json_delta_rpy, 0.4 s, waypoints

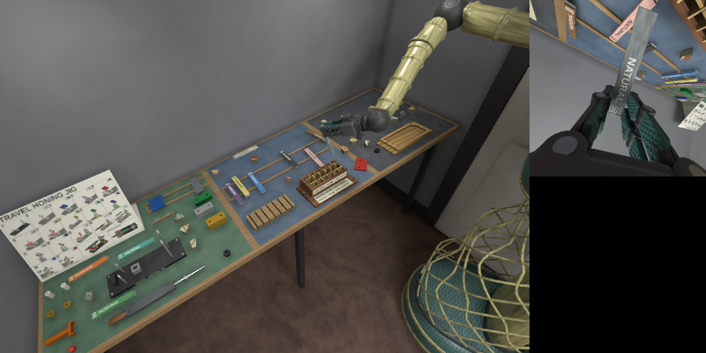R 850 28 227, 90 4 -44, -4 100 0, 24. Base. Camera 415 940 954, 49 -52 -71, -80 -59 -11

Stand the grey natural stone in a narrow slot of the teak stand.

{"arm": {"position": {"x": -30.4, "y": 134.2, "z": 12.9}, "rotation": {"roll": 0.5, "pitch": -17.0, "yaw": -20.6}, "grip": 0.13}}
